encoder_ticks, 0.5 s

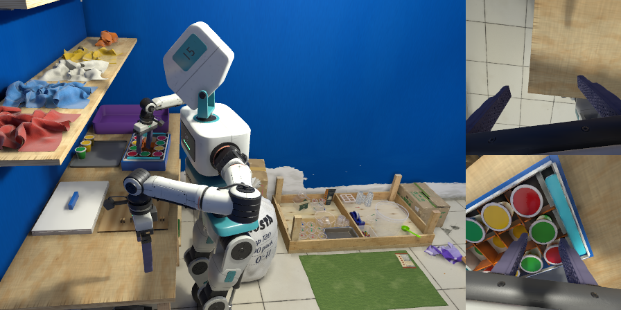R joints 93 116 -94 135 -103 86 -108, 254 -492 90, 13 -16 -98, 79 61 0, 60. L joints 131 72 -124 117 -77 90 -139, 379 350 162, 0 0 -100, 0 -100 0, 128. Torso joints 388. Base. Camera 462 1201 956, -35 -81 -47, -93 37 5
3103,3370,975,3584,871,3024,814,60,3544,2870,632,3378,1171,3068,466,128,388,0,0,2048

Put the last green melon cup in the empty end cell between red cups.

3088,3185,1028,3350,904,3039,771,69,3544,2871,632,3378,1171,3069,466,128,388,0,0,2048
